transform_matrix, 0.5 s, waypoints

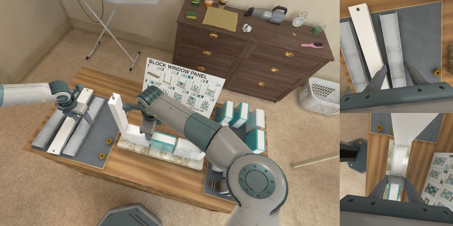R 559 202 194, -1 0 -100, 94 34 -1, 56. L 443 564 56, 0 0 -100, 34 -94 0, 69. Base. Camera 339 33 878, 45 20 -87, 56 -82 10
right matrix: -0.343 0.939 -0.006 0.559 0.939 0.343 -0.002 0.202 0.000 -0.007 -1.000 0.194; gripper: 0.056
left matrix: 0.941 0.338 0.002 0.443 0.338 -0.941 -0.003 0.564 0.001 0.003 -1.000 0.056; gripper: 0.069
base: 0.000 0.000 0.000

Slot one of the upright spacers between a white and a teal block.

right matrix: -0.343 0.939 -0.004 0.559 0.939 0.343 -0.002 0.202 -0.001 -0.004 -1.000 0.134; gripper: 0.046
